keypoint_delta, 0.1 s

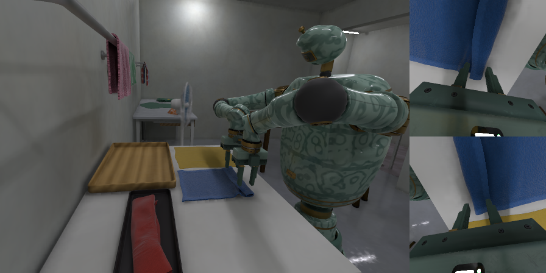R 136 346 849, -3 100 -2, -97 -3 -23, 36. L 164 345 695, -3 100 1, 97 3 23, 36. Base. Camera 386, 1 26 97, 100 -6 0

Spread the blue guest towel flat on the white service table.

R501502501538503508460499490 L501502501516502504481500496 B500500500
